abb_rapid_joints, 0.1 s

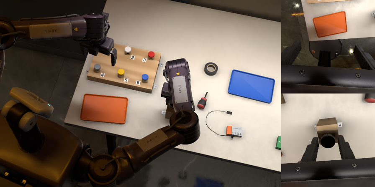R joints 93 40 -112 70 -72 9 -66, 573 -299 908, 0 1 -100, 13 -99 -1, 40. L joints 131 3 -117 77 -77 45 159, 512 2 1171, 0 0 -100, 0 -100 0, 110. Torso joints 775. Camera -323 -490 2667, 44 17 -88, 39 -92 2
T_ROB_R: MoveAbsJ [92.6,39.6,-111.6,69.9,-71.6,8.8,-66.0], vmax, fine, tool0;
T_ROB_R: g_MoveTo 39.8;
T_ROB_L: MoveAbsJ [131.1,3.1,-117.1,77.2,-76.9,44.9,159.4], vmax, fine, tool0;
T_ROB_L: g_MoveTo 110.0;
Set_torso [775.4];

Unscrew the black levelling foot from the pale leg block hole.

T_ROB_R: MoveAbsJ [91.2,40.0,-109.2,69.7,-72.6,7.4,-40.2], vmax, fine, tool0;
T_ROB_L: MoveAbsJ [131.0,3.1,-117.1,77.3,-76.9,44.9,159.4], vmax, fine, tool0;
